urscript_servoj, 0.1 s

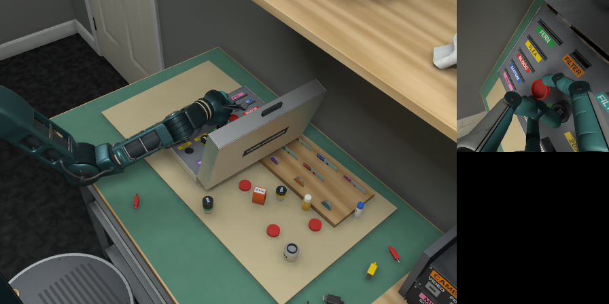R joints 30 23 92 54 -46 133, 656 -186 955, 71 7 -70, -70 -8 -71, 38, tips 0 30 105, 22 13 154, -23 13 153. Torso joints 652. Base. Camera -47 -887 1900, 47 48 -75, 73 -69 1
servoj([0.5183, 0.4027, 1.6131, 0.9411, -0.7994, 2.3155])
rq_move(190)
set_thumb([0.000, 0.030, 0.105])
set_index([0.022, 0.013, 0.154])
set_middle([-0.023, 0.013, 0.153])
set_torso([0.652])
set_base([0.000, 0.000, 0.0000])

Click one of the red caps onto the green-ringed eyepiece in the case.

servoj([0.4998, 0.4060, 1.6289, 0.9074, -0.8291, 2.3035])
rq_move(216)
set_thumb([0.000, 0.029, 0.105])
set_index([0.016, 0.009, 0.151])
set_middle([-0.016, 0.009, 0.151])
set_base([0.000, 0.000, 0.0001])
